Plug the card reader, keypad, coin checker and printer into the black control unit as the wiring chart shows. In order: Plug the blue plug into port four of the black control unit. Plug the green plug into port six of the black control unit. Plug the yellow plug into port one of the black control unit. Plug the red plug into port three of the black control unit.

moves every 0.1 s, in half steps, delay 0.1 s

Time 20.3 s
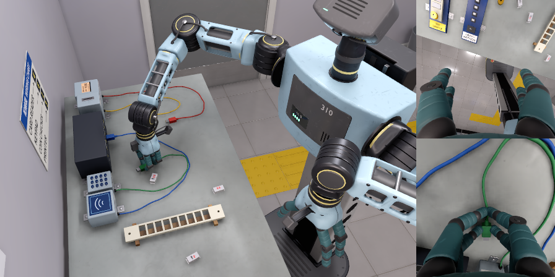C547 R446741445497600498557500418000t519498630i519507632m481515630r481488631e480657509 L548672344500600500444500583112t519566631i519434631m481434631r481566631e619631316

R505442491
R508416483
R509394472500502500500e500470497
R513384461500506500500e494464485
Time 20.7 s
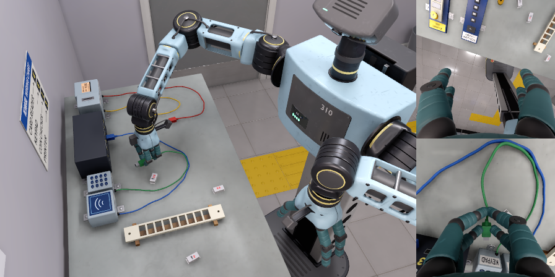C547 R446729443497600498557500418000t519498630i519507632m481515630r481488631e481653510 L548672344500600500444500583112t519566631i519434631m481434631r481566631e619631316

R515378456501508498500e492458478
R515378456501510498500
R510376465501510498500
R500378484501510498500
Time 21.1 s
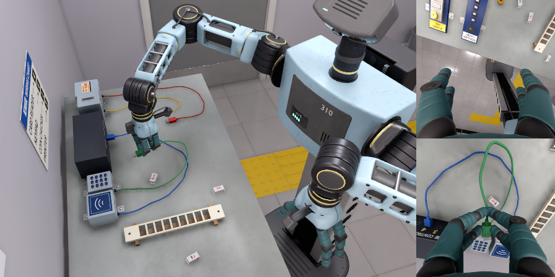C547 R448707435497600499552501415000t519498630i519507632m481515630r481488631e480647507 L548672343500600500444500583112t519566631i519434631m481434631r481566631e619631316

R480400525498510499500
R461428566498510499500
R447460596500510500500t500534470
R442482612501510498500
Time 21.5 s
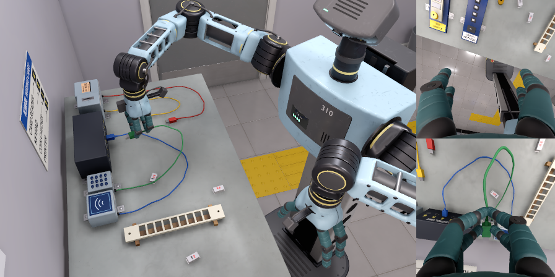C547 R443693443497600498547500412000t519498630i519507632m481515630r481488631e482645511 L549672343500600500444500583112t519566631i519434631m481434631r481566631e619631316

R440494618501510498500
R440500618503512500500
R440500618503512500500
R440502618502512501500
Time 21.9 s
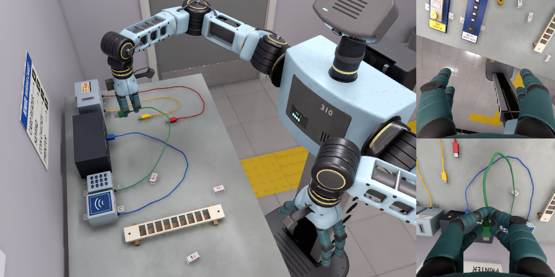C547 R432692464498600498541499409000t519498630i519507632m481515630r481488631e487648518 L548672344500600500444500583112t519566631i519434631m481434631r481566631e619631316

R441510617502510501500
R444524613502510501500e512504514
R450552598502510501500
R460580580502510501500
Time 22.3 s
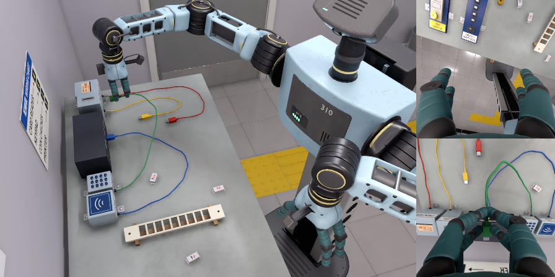C547 R422696483499600498535499406000t519498630i519507632m481515630r481488631e489649521 L548672344500600500444500583112t519566631i519434631m481434631r481566631e619630316

R473608550504510501500
R485620526503508502500
R493622509
R496616502
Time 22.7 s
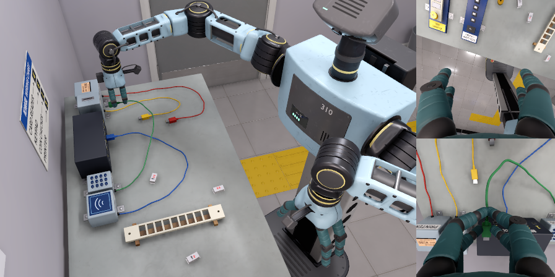C547 R418716489499600499531500405000t519498630i519507632m481515630r481488631e488653521 L548672344500600500444500583112t519566631i519434631m481434631r481566631e619630316

R496598499
R496580499
R497556498
R497536498500500500500
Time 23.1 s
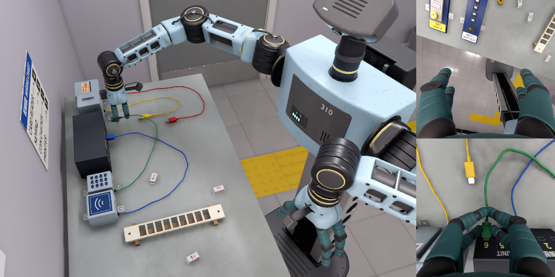C547 R416731489498600500530500405000t519498630i519507632m481515630r481488631e486656518 L548672344500600500444500583112t519566631i519434631m481434631r481566631e619630316

hold
R501506498
hold
hold
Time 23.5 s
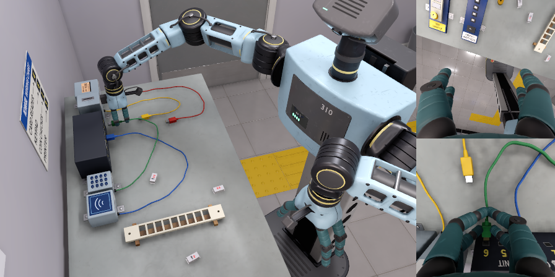C547 R416733489499600500530500405000t519498630i519507632m481515630r481488631e485656517 L548672344500600500444500583112t519566631i519434631m481434631r481566631e619630316

hold
R497498500500500503500
R492496497
R488496496
R487496494
R485498493
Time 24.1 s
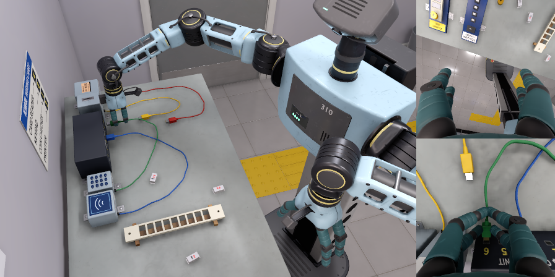C547 R414733488498600500530500405000t519498630i519507632m481515630r481488631e484656515 L548672344500600500444500583112t519566631i519434631m481434631r481566631e619630316

R484498495
R485498493
R484498495
R484498495
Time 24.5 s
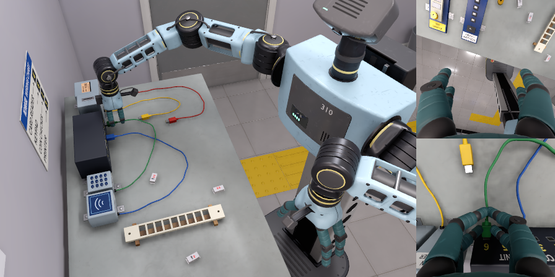C547 R412733487498600500530500405000t519498630i519507632m481515630r481488631e482656512 L549672344500600500444500583112t519566631i519434631m481434631r481566631e619630316

R481498492
R478500493
R473500492
hold
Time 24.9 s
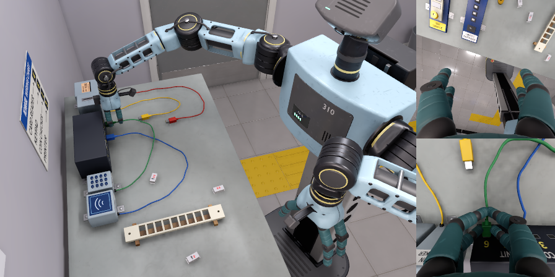C547 R410733487498600500530500405000t519498630i519507632m481515630r481488631e480657508 L549672344500600500444500583112t519566631i519434631m481434631r481566631e618630316

hold
hold
hold
R490498497
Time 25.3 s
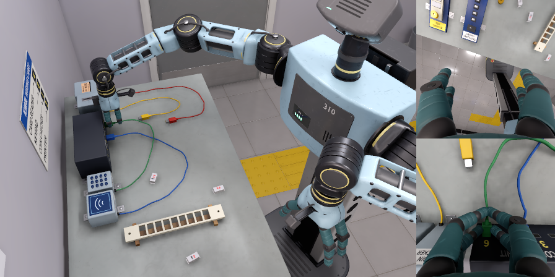C547 R410733487499600500531501405000t519498630i519507632m481515631r481488631e480657508 L550672344500600500444500583112t519566631i519434631m481434631r481566631e618630316

R498498499t500534471i500452447r500547453
R498498499t500525481i500459464m500458469r500540468
Rt500504495i500483488m500479490r500519490
Rt500488501i500506499m500498500r500499500
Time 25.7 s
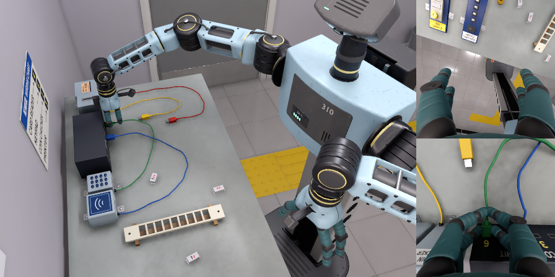C547 R410733487498600500530501405000t519497630i519507631m481515631r481488631e481657510 L549672344500600500444500583112t519566631i519434631m481434631r481566631e618630316

Rt500487502i500510500m500500501r500496501
Rt500488502i500511501r500497500
R500500500t500495501m500499500
Ri500502500
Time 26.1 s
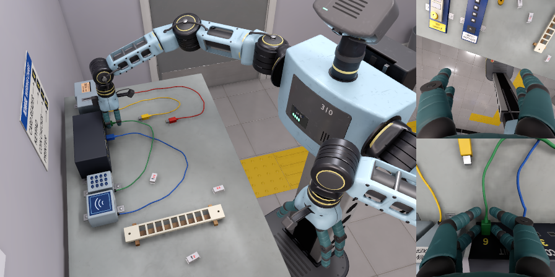C547 R409733486498600500531500405016t519484631i519516631m481517632r481484631e481657510 L548672343500600500444500583112t519566631i519434631m481434631r481566631e619630316

hold
Rr500501500
Ri500499500m500498499
hold
Rm500497499
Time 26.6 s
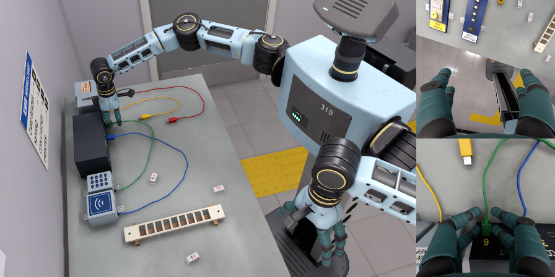C547 R409733487497600500530500405015t519484631i519516631m481517631r481484631e481657510 L548672344500600500444500583112t519566631i519434631m481434631r481566631e619630316

Rm500497499
hold
hold
Rm500496499
R503498502
hold
Rm500496498
R504498501
Rm500495498
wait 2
R503484502
R505470504t500495500i500505500m500501499r500495500
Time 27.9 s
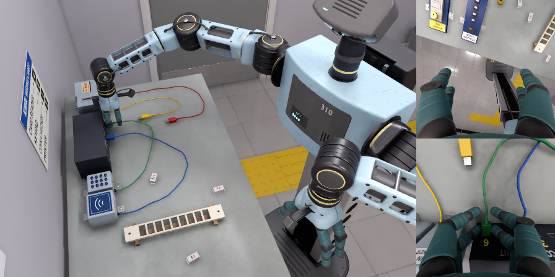C547 R409733487497600500531501405015t519484631i519516631m481516631r481484631e481657511 L548672344500600500444500583112t519566631i519434631m481434631r481566631e619630316

R521450512
R544442525499496502500m500503499
R575456544499494502500m500504501
R598480557500492500500i500501500m500504501
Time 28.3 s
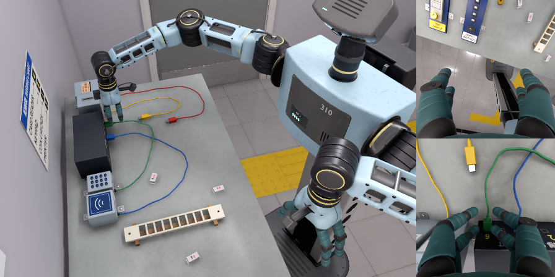C547 R414725489497600499531501405024t519479631i519520631m481518630r481480631e487655520 L548672344500600500444500583112t519566631i519434631m481434631r481566631e619630316

R610504564498490499500
R609520563498490499500e595526577
R593532553498490499500e584528558
R573538540501490498500
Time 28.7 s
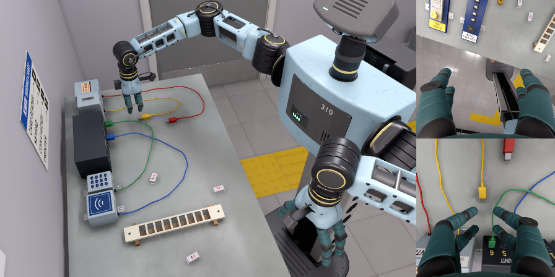C547 R431726500496600499536500407025t519479631i519521631m481521631r481479631e504659535 L548672344500600500444500583112t519566631i519434631m481434631r481566631e618631316

R551534525501490498500
R535524517498490499500
R520512510
hold
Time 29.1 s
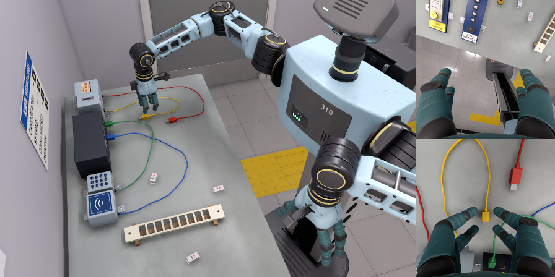C547 R440731505497600499542500409025t519479631i519521631m481521631r481479631e510661538 L548672344500600500444500583112t519566631i519434631m481434631r481566631e618631316

R504500501
hold
hold
R501510498502504501500
R501524498502506501500
